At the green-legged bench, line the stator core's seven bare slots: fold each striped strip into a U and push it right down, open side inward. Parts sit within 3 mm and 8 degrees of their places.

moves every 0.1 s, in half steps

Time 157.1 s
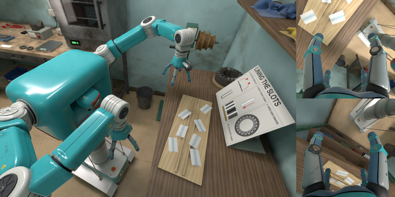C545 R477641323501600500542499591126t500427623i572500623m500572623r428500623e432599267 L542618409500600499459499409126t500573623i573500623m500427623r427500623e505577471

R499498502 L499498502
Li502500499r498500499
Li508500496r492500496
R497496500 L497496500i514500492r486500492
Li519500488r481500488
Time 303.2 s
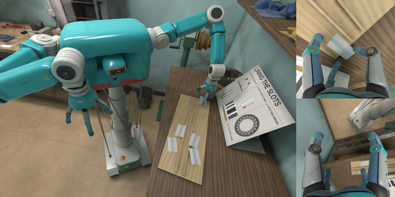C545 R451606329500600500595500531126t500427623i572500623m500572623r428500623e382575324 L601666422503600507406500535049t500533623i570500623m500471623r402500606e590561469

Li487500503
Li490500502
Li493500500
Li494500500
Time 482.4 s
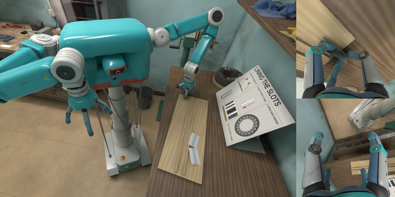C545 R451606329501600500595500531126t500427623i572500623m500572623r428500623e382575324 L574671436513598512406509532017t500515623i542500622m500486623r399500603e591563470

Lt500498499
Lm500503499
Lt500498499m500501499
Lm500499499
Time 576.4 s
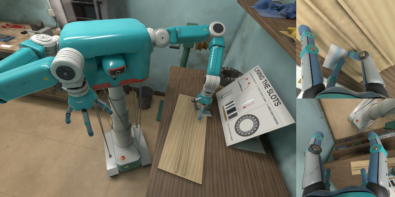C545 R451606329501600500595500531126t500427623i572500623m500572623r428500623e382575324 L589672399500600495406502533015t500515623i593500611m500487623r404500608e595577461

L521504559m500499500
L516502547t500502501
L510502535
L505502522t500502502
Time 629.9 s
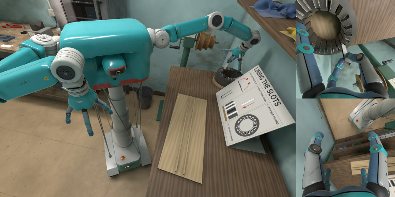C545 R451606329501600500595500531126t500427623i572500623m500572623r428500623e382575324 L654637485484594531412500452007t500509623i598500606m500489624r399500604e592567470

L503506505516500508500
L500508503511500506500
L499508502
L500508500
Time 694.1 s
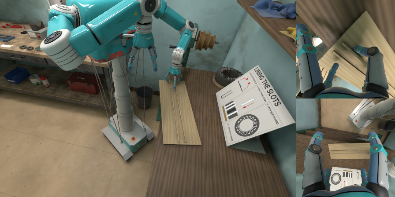C545 R497582385501600500572500569126t500427623i572500623m500572623r428500623e438555352 L552668462499600500600501500058t500536623i596500609m500464624r407500611e574598531

L498504483
L498508499
L499512502498500499500
L499516502
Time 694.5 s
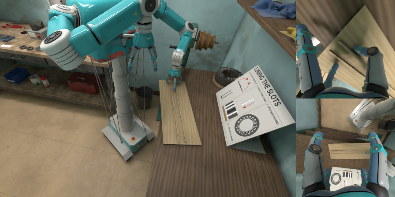C545 R497582385501600500572500569126t500427623i572500623m500572623r428500623e438555352 L552671461500600500600500501058t500536623i596500609m500464624r407500611e573599528

L499516502
L499512502
L499508502
hold
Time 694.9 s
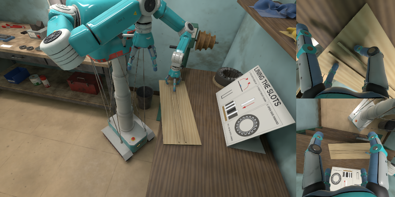C545 R497582385501600500572500569126t500427623i572500623m500572623r428500623e438555352 L552673461500600500600500500058t500536623i596500609m500464623r407500611e572600528

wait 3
Lt500496500m500504500r497500497
Lt500495500m500505500
hold
Lt500495500
hold
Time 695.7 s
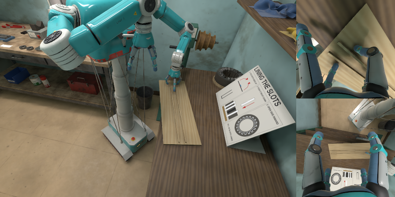C545 R497582385501600500572500569126t500427623i572500623m500572623r428500623e438555352 L552672461500600500600500501058t500535624i596500609m500464623r407500611e573600528

Lt500494500
Lm500501500
hold
Lt500493499m500501500
Lm500501500
Lt500493499m500501500
Lm500501500
Lm500501500
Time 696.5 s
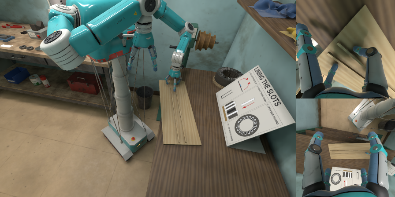C545 R497582385501600500572500569126t500427623i572500623m500572623r428500623e438555352 L553672461501600500600499501058t500533624i596500609m500462623r407500611e573600528

Lm500500501
Lt500496499
Lt500494498m500507499r497500497
Lt500489496i497500502m500513497r499500500
Lt500486495i494500505m500518495r503500502
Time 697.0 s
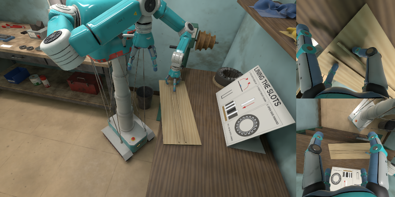C545 R497582385501600500572500569126t500427623i572500623m500572623r428500623e438555352 L552673461500600500600500500049t500528622i594500610m500465622r407500612e572600528

Lm500517496r505500504
Lt500491498i495500504m500513497r505500504
Lt500492499i495500504m500510498r506500504
Li494500504r504500503
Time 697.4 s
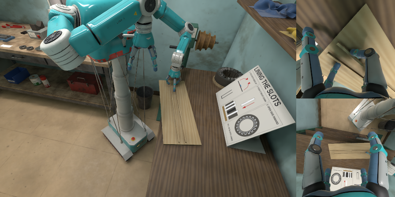C545 R497582385501600500572500569126t500427623i572500623m500572623r428500623e438555352 L552673461501600500600499501038t500524621i588500615m500472621r414500617e572601528

L497504503t500491498i494500504m500512497r503500502
Lt500490497r503500502
Li496500503m500513496r502500501
hold
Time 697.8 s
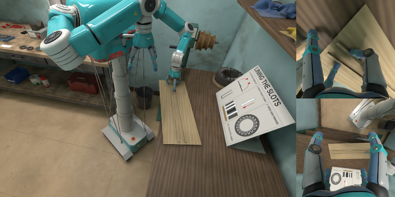C545 R497582385501600500572500569126t500427623i572500623m500572623r428500623e438555352 L553673461501600500600499501038t500523622i583500619m500472621r417500618e572601528

Li498500501r501500501
Lt500489496i502500499m500516495r502500501
L495504509t500487495m500519493r502500501
L496502515t500486495m500520493r500500499
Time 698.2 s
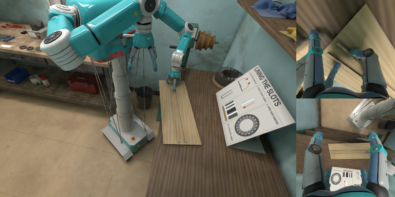C545 R497582384501600500572500569126t500427623i572500623m500572623r428500623e438555352 L552673461501600499600499500037t500523622i583500619m500473621r419500620e572601529

L495502525t500486494r501500500
L495502535r503500501
L495502543t500486494r505500503
L495502543e503488528
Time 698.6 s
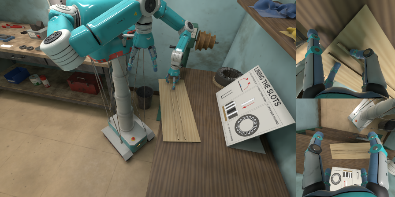C545 R497582384501600500572500569126t500427623i572500623m500572623r428500623e438555352 L552673465500600499600500500036t500523622i584500618m500473622r421500620e572599533

L495502543e503486528
L495502543502498501500
L495502543
L493502543503498500500
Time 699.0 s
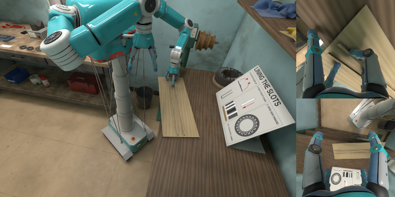C545 R497582384501600500572500569126t500427623i572500623m500572623r428500623e438555352 L552673472500600499600500501036t500522622i584500618m500473622r423500622e573597539

L490502544503498500500
L488502542502496501500
L485502540502496501500
L482502537502496501500
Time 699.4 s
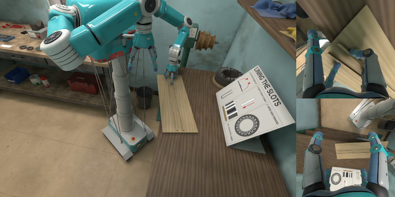C545 R497582384501600500572500569126t500427623i572500623m500572623r428500623e438555352 L550673479500600499600500503036t500523622i584500618m500473622r424500622e572595545

L479502532502494501500
L477502528502494501500
L474502522502494501500
L473502520502492501500
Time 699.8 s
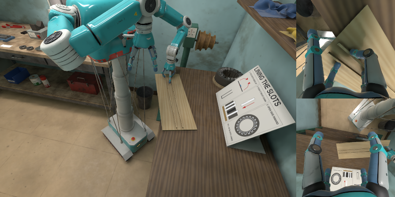C545 R498582384500600500572500569126t500427623i572500623m500572623r428500623e438555352 L546673484501600499600499508036t500523622i584500618m500473622r424500622e570596548

L473502517
L476502514502494501500
L481502510
L485502508
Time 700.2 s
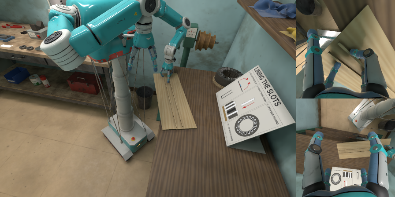C545 R498582384500600500572500569126t500427623i572500623m500572623r428500623e438555352 L543673485501600499599499511036t500523622i584500618m500474622r424500622e569597549

hold
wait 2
L492500506t500492497m500510497
L492498506t500499500m500501500
Lt500501500m500499500
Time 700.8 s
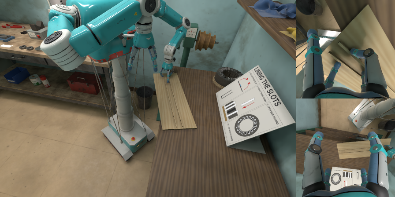C545 R498582384500600500572500569126t500427623i572500623m500572623r428500623e438555352 L542673485501600500599499511039t500525623i584500618m500473622r424500622e569597549

L495498506t500502500m500497500
L495494506t500503500m500496500
L496486505t500508500i504500498m500493501r494500497
L499476502t500509500i505500496r489500494
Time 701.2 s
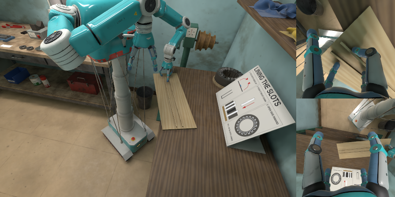C545 R497582385501600500572500569126t500427623i572500623m500572623r428500623e438555352 L541671486500600500599500511050t500532623i585500617m500468623r421500621e569597549

L500468500i505500496m500495501r486500491e513482497
L499462502t500502500i508500494r489500492
L499458502i508500494
L500464500i506500495r494500495
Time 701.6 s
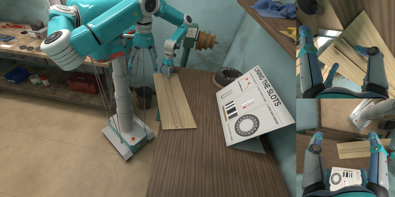C545 R497582385501600500572500569126t500427623i572500623m500572623r428500623e438555352 L541663486500600500599500511058t500536623i594500611m500465623r411500614e572593549

L499474502
L499484502i502500498
Li503500497r494500495
Lr497500497
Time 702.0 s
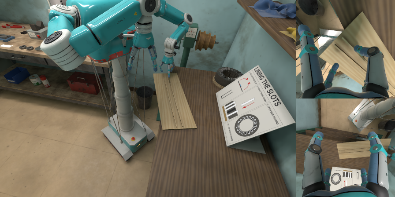C545 R497582385501600500572500569126t500427623i572500623m500572623r428500623e438555352 L541661486500600500599500511057t500536623i594500611m500465623r406500611e572591549

Lr497500497
Li502500498
hold
Lr499500499
hold
Lt500496500i505500495m500504500r505500504
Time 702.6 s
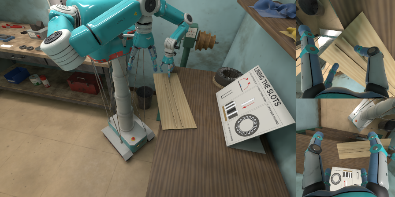C545 R497582385501600500572500569126t500427623i572500623m500572623r428500623e438555352 L541661486500600500599500511057t500535623i593500611m500465623r404500609e572591549

Lr514500510
Lr515500510
Li505500495r515500509
Li505500495r513500507
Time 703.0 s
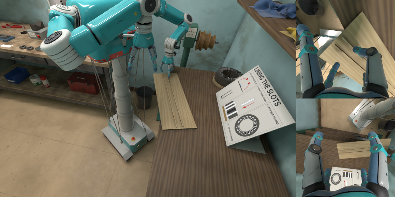C545 R497582385501600500572500569126t500427623i572500623m500572623r428500623e438555352 L541661486500600500599500511050t500532623i595500609m500469623r420500620e572591549

Li505500495
Li505500495
Li505500495r502500501
Li504500496
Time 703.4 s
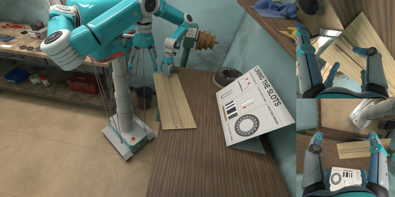C545 R497582385501600500572500569126t500427623i572500623m500572623r428500623e438555352 L541661486500600500599500511050t500532623i599500606m500469623r427500623e572591549

Li502500498
hold
Li499500501
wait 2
L502496504502498501500i499500501
L508494515507492504500i499500501
L515488528512484507500
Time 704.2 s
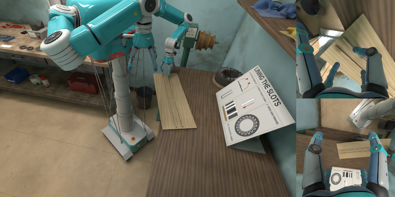C545 R497582385501600500572500569126t500427623i572500623m500572623r428500623e438555352 L542661487499600502599501514050t500532623i599500606m500469623r427500623e573590550

L522480542518478510500e509458518
L527472551523472514500e511444522
L528464554524464515500e510438526
L525452555524458518500
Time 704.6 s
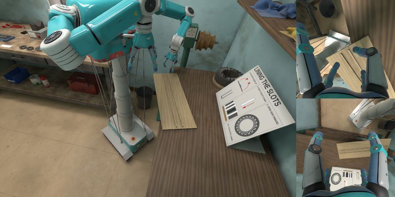C545 R497582385501600500572500569126t500427623i572500623m500572623r428500623e438555352 L547655498488598516594506535050t500532623i599500606m500469623r427500623e574579555

L523442550523456519500
L520436542522456518500
L513436531517458517500
L511438522514460514500
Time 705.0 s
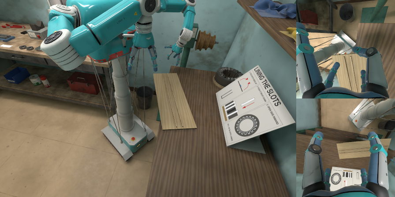C545 R497582385501600500572500569126t500427623i572500623m500572623r428500623e438555352 L551644506471593523579510561050t500532623i599500606m500469623r427500623e574565561

L506446515511466512500
L504458508507476511500
L502472504504484508500
L500486503
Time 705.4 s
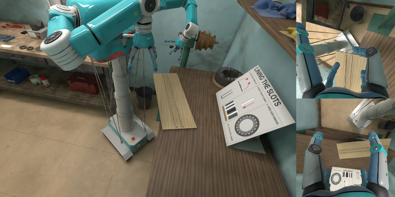C545 R497582385501600500572500569126t500427623i572500623m500572623r428500623e438555352 L552633508457588520561512578050t500532623i599500606m500469623r427500623e572557564

hold
L499498502
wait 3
L493502502500498503500
L483506502498494509500
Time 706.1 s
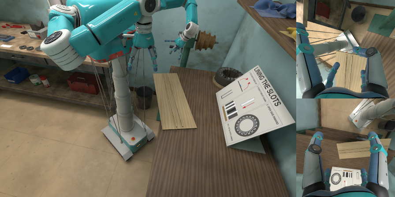C545 R497582385501600500572500569126t500427623i572500623m500572623r428500623e438555352 L552633509456588520560512579050t500532623i599500606m500469623r427500623e572556564

L475510502497488513500
L469514503496484517500
L462518502496480523500
L456520500494476526500
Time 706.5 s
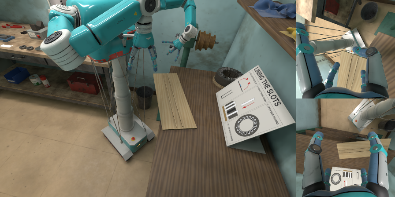C545 R497582385501600500572500569126t500427623i572500623m500572623r428500623e438555352 L546636509446583513551520584050t500532623i599500606m500469623r427500623e571558566

Re498500499 L454520499495470527500e486522520
L453522500496464530500e481528526
L454524499496458530500e479524529
L457526498498452527500e476522529
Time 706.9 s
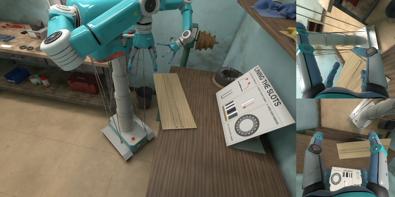C545 R497582385500600500572500569126t500427623i572500623m500572623r428500623e438555352 L535641508426567492519532593050t500532623i599500606m500469623r427500623e567563571

L466528500501448527500
L472532505504444524500
L480538512507440519500e465516536
L486542520512438517500
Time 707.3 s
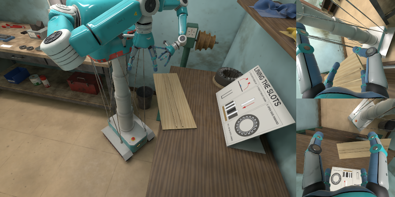C545 R498582385500600500572500569126t500427623i572500623m500572623r428500623e438555352 L529649508425554462475530592050t500532623i599500606m500469623r427500623e561567578

L492548532517438514500
L498552543522440511500
L501556555526440509500
L499556570530444504500
